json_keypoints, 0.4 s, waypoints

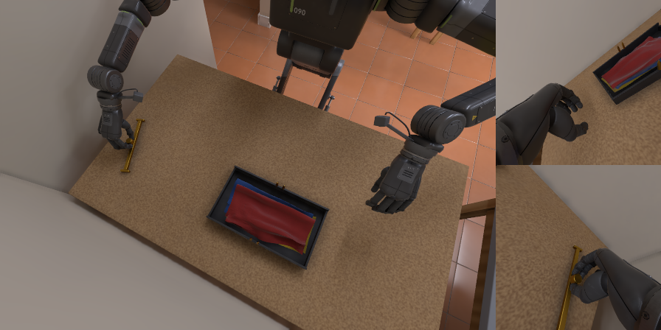R 598 -437 33, 0 1 -100, 98 19 0, 13, tips 15 32 124, 24 62 125, 6 60 125, -10 40 63, -21 39 56. L 465 353 143, 18 1 -98, -98 1 -18, 30, tips 15 -24 124, 21 -69 125, 4 -69 125, -13 -69 122, -28 -71 109. Base. Camera 734 130 759, -31 -18 -93, -44 90 -3
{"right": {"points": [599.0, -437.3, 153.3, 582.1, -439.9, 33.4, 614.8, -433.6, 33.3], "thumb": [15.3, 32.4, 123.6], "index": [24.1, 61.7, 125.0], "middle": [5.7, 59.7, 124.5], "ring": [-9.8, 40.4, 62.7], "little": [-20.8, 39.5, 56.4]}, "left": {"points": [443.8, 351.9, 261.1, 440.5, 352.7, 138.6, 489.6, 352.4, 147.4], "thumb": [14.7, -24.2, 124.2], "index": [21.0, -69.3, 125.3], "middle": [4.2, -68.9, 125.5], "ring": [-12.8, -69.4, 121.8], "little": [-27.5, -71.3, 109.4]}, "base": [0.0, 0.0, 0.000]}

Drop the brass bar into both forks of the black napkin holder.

{"right": {"points": [598.8, -437.7, 189.2, 588.8, -439.6, 69.2, 609.0, -435.6, 69.2], "thumb": [17.2, 51.0, 116.8], "index": [21.6, 50.5, 122.1], "middle": [5.6, 50.5, 121.2], "ring": [-9.8, 40.4, 58.6], "little": [-20.7, 39.7, 53.6]}, "left": {"points": [444.3, 351.6, 261.0, 440.8, 352.5, 138.5, 490.2, 352.1, 147.3], "thumb": [14.9, -24.8, 124.3], "index": [21.0, -68.5, 125.2], "middle": [4.2, -68.7, 125.5], "ring": [-12.8, -69.2, 121.8], "little": [-27.3, -71.2, 109.5]}, "base": [0.0, 0.1, 0.000]}
